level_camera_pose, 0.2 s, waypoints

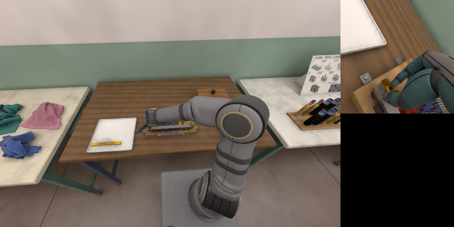R -120 568 388, 1 100 -1, -42 1 91, 4, tips 13 27 104, 13 51 105, 5 37 56. Base. Head -4 50. Camera 636, 0 76 64, 100 0 0
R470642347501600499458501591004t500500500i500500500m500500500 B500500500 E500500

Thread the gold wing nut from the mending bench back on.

R470643347501600499458501591000t500504499i500495498
